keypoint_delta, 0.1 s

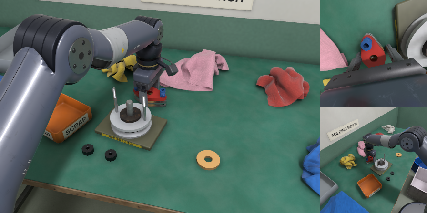R -33 546 691, 0 100 -1, -39 0 -92, 74. Camera 559, 0 64 77, 100 0 0

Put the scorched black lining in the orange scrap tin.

R500497500499500500499500500
